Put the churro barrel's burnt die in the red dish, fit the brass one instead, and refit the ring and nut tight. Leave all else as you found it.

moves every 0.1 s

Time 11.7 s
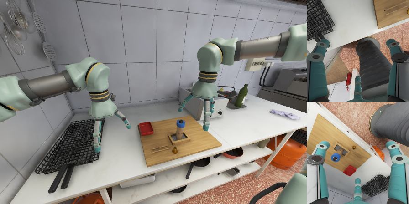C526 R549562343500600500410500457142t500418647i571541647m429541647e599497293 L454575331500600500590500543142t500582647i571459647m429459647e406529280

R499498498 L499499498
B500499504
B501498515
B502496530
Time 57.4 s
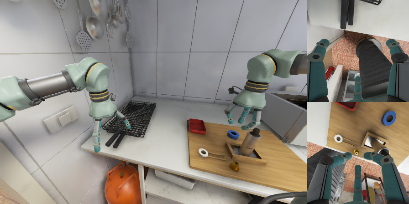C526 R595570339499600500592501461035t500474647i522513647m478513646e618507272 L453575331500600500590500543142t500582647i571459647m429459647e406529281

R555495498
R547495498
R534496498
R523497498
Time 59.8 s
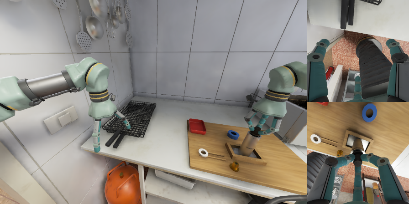C526 R616578340500600500591500459017t500483646i514508646m486508646e623514269 L453575331500600500590500543142t500582647i571459647m429459647e406529280

R481477521501501500500
R471482535m511493494
R463490545500502500500t500511495i487492493m512493493
R459496551500502500500t500512495i485491492m513492493
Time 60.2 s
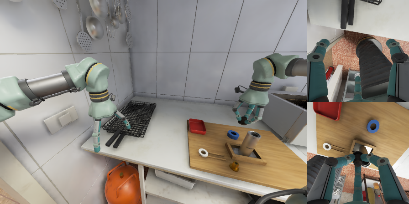C526 R606573353501600500591499458017t500484646i514508646m486508645e618511280 L453575331500600500590500543142t500582647i571459647m429459647e406529281

R458498552
R458498552501503501500
R458498551501503501500t500512494i486491492
R458498551501503500500
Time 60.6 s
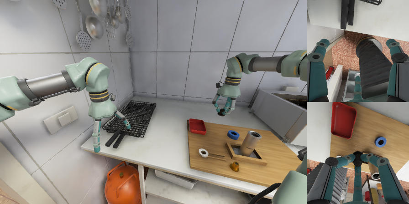C526 R593573369500600499589500455017t500484646i514508646m486508645e606510300 L453575331500600500590500543142t500582647i571459647m429459647e406529280

R458500551501503500500
R461512548
R465526542501503500500
R476543529
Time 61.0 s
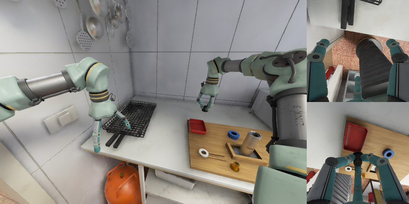C526 R578579388501600499588499452016t500484646i514508646m486508645e591512317 L454575331500600500590500543142t500582647i571459647m429459647e406529280

R486552517501502500500
R494550507
R498542501
R499528499
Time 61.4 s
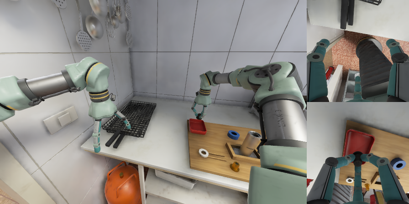C526 R576596392501600499587499451016t500484646i514508646m486508645e589521323 L454575331500600500590500543142t500582647i571459647m429459647e406529280

R499517498
R499507498
hold
R500499498501500500500
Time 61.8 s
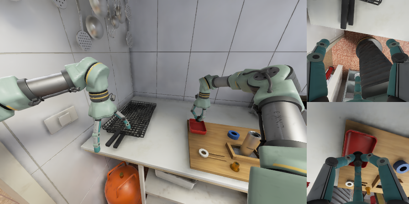C526 R576600392500600500587499451016t500484646i514508646m486508645e590523324 L454575331500600500590500543142t500582647i571459647m429459647e406529280

hold
hold
R500507497500500501500
R499517497
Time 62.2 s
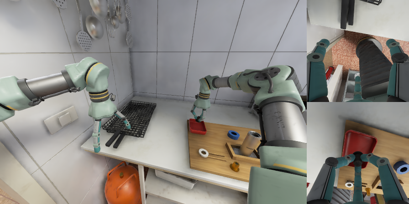C526 R576601392500600500587500451016t500484646i514508646m486508645e590523324 L454575331500600500590500543142t500582647i571459647m429459647e406529280

R499528497
R500531498e502520509
R500526498
R500518498t500509496i489493494m510494495
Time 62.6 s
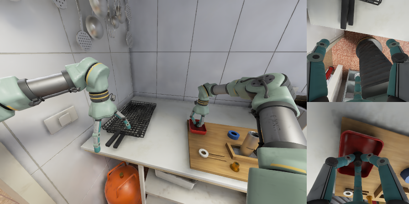C526 R576612391500600500587500451017t500484646i514508646m486508645e592529326 L454576331500600500590500543142t500582647i571459647m429459647e406529280

R499509498t500503498i496497498m504498498
Rt500499500i501500500m499500500
Rt500498500i502501500m498501500
Rt500497500i503501500m497501500
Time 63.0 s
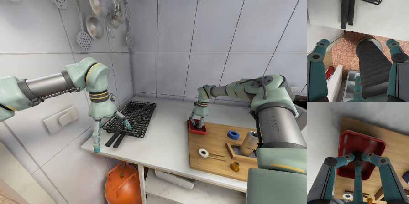C526 R576614392500600500587501451021t500482646i516509646m484509646e592530327 L454575331500600500590500543142t500582647i571459647m429459647e406529280

Rt500496500i503502500m496502500
Rt500493500i506503500m495503500
R500498498
Rm497502500
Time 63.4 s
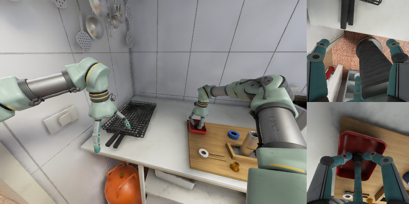C526 R576614392499600500587501451033t500475646i521512646m479512646e592530326 L454576331500600500590500543142t500582647i571459647m429459647e406529280

Rm498501501
R500498498
R500498497
hold
hold
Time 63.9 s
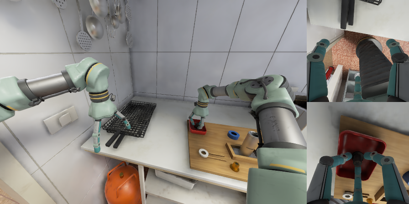C526 R576614391499600500587501451035t500474646i522513646m478513647e592530326 L454576331500600500590500543142t500582647i571459647m429459647e406529280

hold
R500490498
R500481497
R502470489
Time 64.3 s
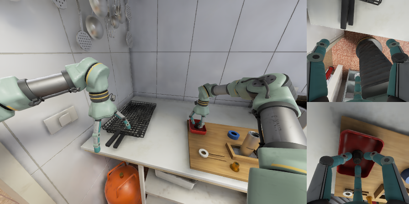C526 R576610391499600500587501451035t500474646i522513646m478513647e592529325 L454576331500600500590500543142t500582647i571459647m429459647e406529280

R504465478
R509472461
R512483447
R514493438
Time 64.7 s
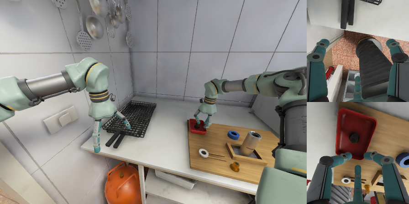C526 R579602378499600501587501451035t500474646i522513646m478513647e601522315 L454575331500600500590500543142t500582647i571459647m429459647e406529280

R514497436
R514499436
R514500436
R514500436
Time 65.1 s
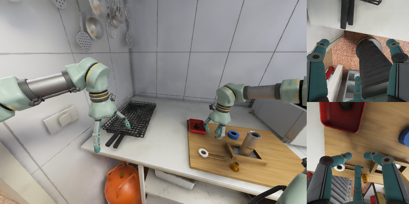C526 R584602356499600501587501451035t500474646i522513646m478513647e616521298 L453576331500600500590500543142t500582647i571459647m429459647e406529280

R514499436
R514498436
R514498438
R513499444
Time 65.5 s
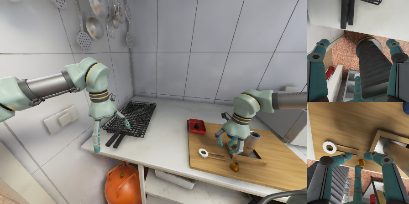C526 R589602334499600501587501451035t500474646i522513646m478513647e622517279 L453576331500600500590500543142t500582647i571459647m429459647e406529280

R510499454
R507499467
R505499478
R503499487
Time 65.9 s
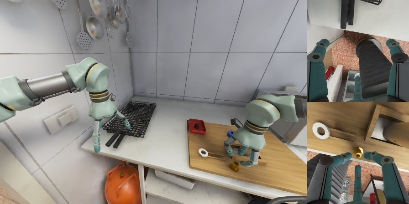C526 R592602323499600501587501451035t500474646i522513646m478513647e623513267 L453576332500600500590500543142t500582647i571459647m429459647e406529281

R501499492
R500498496
hold
hold
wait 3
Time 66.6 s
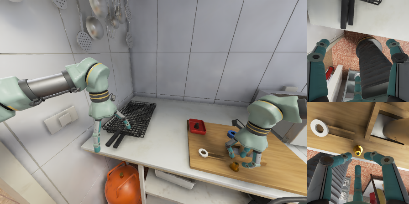C526 R592602322500600500587501451035t500474646i522513646m478513647e623513266 L453576331500600500590500543142t500582647i571459647m429459647e406529281

R500499499
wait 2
R499507500
R499515500500499499500
R499524500
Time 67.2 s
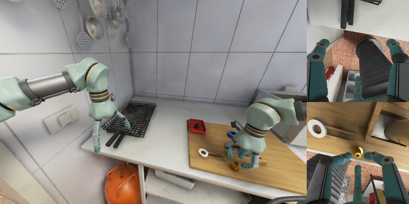C526 R592606323500600500587500451035t500474646i522513646m478513647e624514267 L453576331500600500590500543142t500582647i571459647m429459647e406529281

R499527499t500503500i497499500m504498500
R499524499t500511500i490495500m510494500
R499516498t500501500i498499500m502499499
R500507498t500505498i493496497m508495496
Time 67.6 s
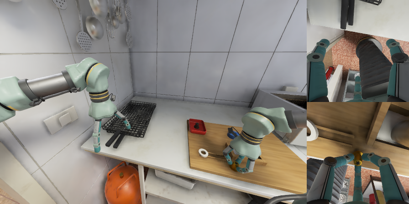C526 R592614322500600500587500451024t500480646i517510646m483510646e625518272 L453576331500600500590500543142t500582647i571459647m429459647e406529281

Rt500504500i496498500m501500500
Rt500503501i498498501m498501501
R499499499t500499500i501500500m500500501
Rt500502498i494496496m508495496
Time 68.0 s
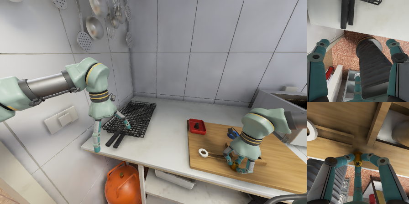C526 R592615322500600500587500451021t500482646i515509646m484509646e625518272 L453576331500600500590500543142t500582647i571459647m429459647e406529281

R500498499i495497497m507496497
R500491499t500504498i494497497m506497497
R500482499t500505498i493497497m507496497
R499467499t500506498i491496496m508495496e496489488
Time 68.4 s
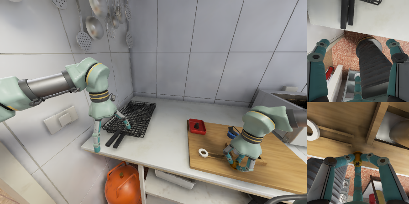C526 R592612323500600500587500452018t500482645i515508645m485508646e625517271 L453576331500600500590500543142t500582647i571459647m429459647e406529280

R499454498t500506497m509495495
R499443498500499500500t500507497i491496495m510495495
R500437499500498500500t500508496i489495494m511494494
R503434501500497500500t500509496i488494493m513493493
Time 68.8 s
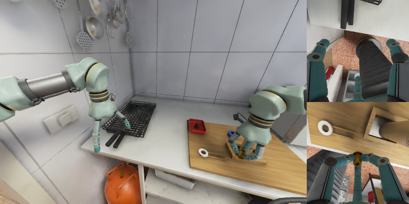C526 R592592323501600500588500453017t500483645i514507645m486508645e621510263 L453575331500600500590500543142t500582647i571459647m429459647e406529281

R508435505500496500500e489483487
R520444513500496500500e494492496
R531455522500496500500e496497507
R542472529500497500500
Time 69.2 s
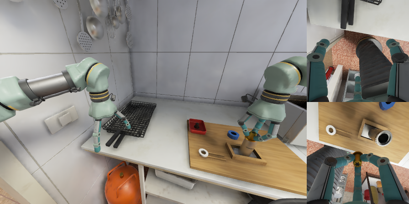C526 R600573328500600500590500457017t500483645i514507645m486508645e619505260 L453575332500600500590500543142t500582647i571459647m429459647e406529281

R545486532500497500500
R542497528
R534502522
R522503514500499499500
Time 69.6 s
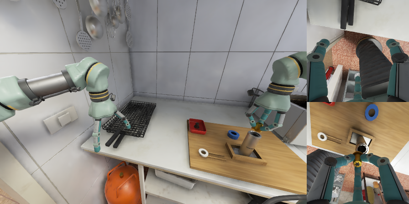C526 R614572338500600500591500459017t500483645i514507645m486508645e618506267 L453575331500600500590500543142t500582647i571459647m429459647e406529280

R512504507
R505502502
hold
hold
hold
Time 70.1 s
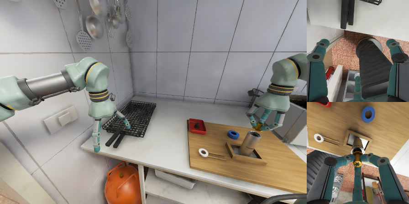C526 R616573340501600500591499460017t500483645i514507645m486508645e618507269 L453575331500600500590500543142t500582647i571459647m429459647e406529280

hold
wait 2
R499506498
R499513498501500501500
R499517498
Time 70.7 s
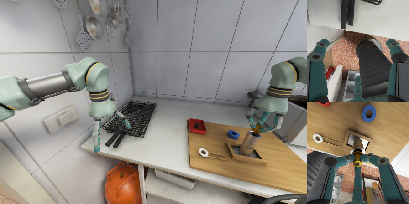C526 R616576340500600500591500460017t500483645i514507645m486508645e619508269 L453575331500600500590500543142t500582647i571459647m429459647e406529280

R500515499
R500512498
R499509499
hold
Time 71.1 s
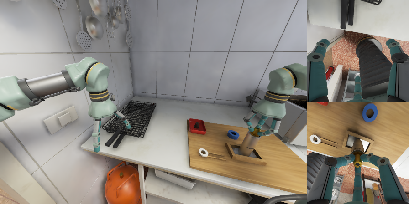C526 R616580340500600501591500460017t500483645i514508645m485508645e621511269 L453575331500600500590500543142t500582647i571459647m429459647e406529281

R499502499
Ri489493494m514492492
hold
hold
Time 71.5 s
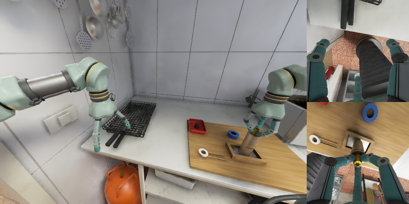C526 R616581340500600500591500459017t500484645i514508645m486508645e621511270 L453575332500600500590500543142t500582647i571459647m429459647e406529281

R499498498t500507497i490495495m511493494
R499497498t500503499i496498498m505497498
R499495499t500499500i501500500m499500500
R499491499t500498500i501501500m498501500
R499483499t500497500i502501500m498501500
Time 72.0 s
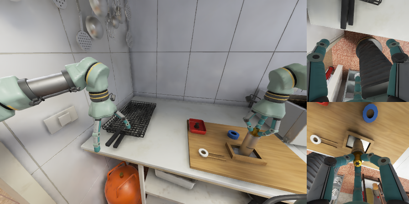C526 R616580340500600500591501460020t500482645i515509645m484509646e621511269 L453575331500600500590500543142t500582647i571459647m429459647e406529280

R496475498t500496500i503502500m497502500
R479475498t500489500i510506500m490506500
R460480498500499500500t500485501i514508501m486508501
R443489498500498500500i512507501
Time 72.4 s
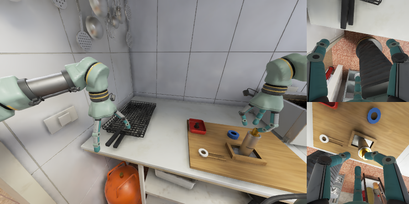C526 R608572340500600501592500460046t500468646i526515646m473516646e618506269 L453575331500600500590500543142t500582647i571459647m429459647e406529281

R437495498500496500500t500493501
R435498498500495500500
R435499498500495500500i502501501
R435501498500495501500
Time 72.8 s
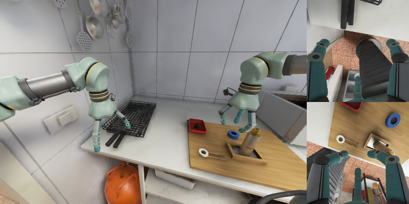C526 R588572340501600500594499465055t500464647i531518646m469518647e614503274 L453575331500600500590500543142t500582647i571459647m429459647e406529280

R437506498500494501500
R446521499500494501500
R457538499500494501500
R472552499500495501500
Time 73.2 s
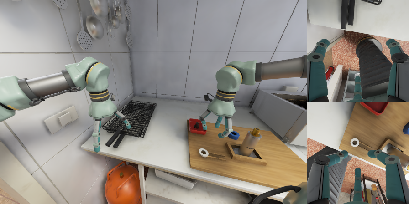C526 R568578340501600500596499471056t500464647i532518647m469518647e610503285 L454575331500600500590500543142t500582647i571459647m429459647e406529281

R485557498500496501500
R494553498
R498546498
R499533498501499501500
